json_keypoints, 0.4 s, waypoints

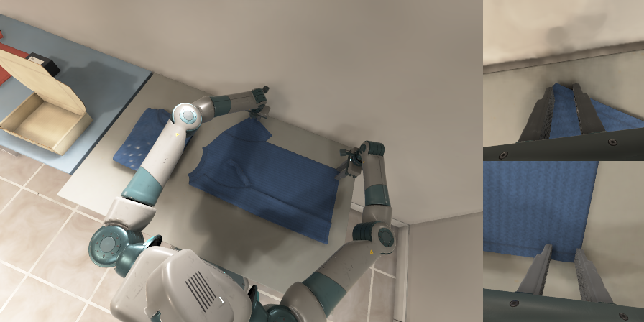R 767 -397 15, 0 0 -100, 100 7 0, 38. L 872 115 18, 34 2 -94, 6 -100 0, 31. Base. Camera 155 -26 983, 42 9 -90, 42 -90 10
{"right": {"points": [767.1, -397.5, 134.7, 738.6, -399.2, 14.6, 796.3, -395.4, 14.8]}, "left": {"points": [831.4, 112.6, 130.3, 873.9, 89.6, 17.5, 870.8, 140.4, 17.5]}, "base": [0.0, 0.0, 0.000]}

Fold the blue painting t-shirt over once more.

{"right": {"points": [767.1, -397.1, 132.3, 738.5, -398.9, 12.2, 796.3, -395.1, 12.4]}, "left": {"points": [831.7, 112.9, 127.3, 873.8, 88.7, 14.3, 870.5, 142.5, 14.4]}, "base": [0.3, -0.2, -0.001]}
